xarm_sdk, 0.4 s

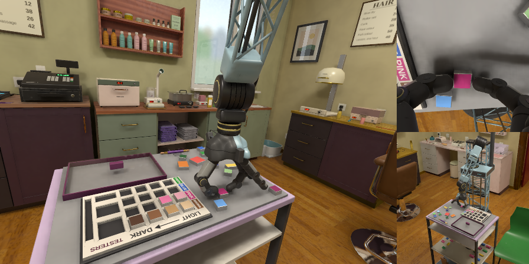R 604 129 22, -1 -2 -100, -26 -97 2, 28, tips 0 -26 158, 30 125 157, 0 25 160, -30 124 158. Base. Camera 301 490 329, 73 -62 -28, -62 -78 8
arm.set_servo_cartesian([604.3, 129.0, 21.9, 178.8, 0.5, -14.9])
arm.set_gripper_position(155)
arm.move_thumb(0.0, -26.4, 157.7)
arm.move_index(30.3, 124.9, 156.6)
arm.move_middle(0.0, 24.7, 160.1)
arm.move_ring(-30.3, 124.2, 157.5)
base.move(0.0, 0.0, 0.0)

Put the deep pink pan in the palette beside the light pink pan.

arm.set_servo_cartesian([604.2, 129.1, 22.0, 178.8, 0.5, -14.8])
arm.set_gripper_position(94)
arm.move_thumb(0.0, -21.4, 157.7)
arm.move_index(30.3, 125.7, 156.3)
arm.move_middle(0.0, 18.0, 160.1)
arm.move_ring(-30.3, 125.1, 156.7)
base.move(0.1, 0.0, 0.0)
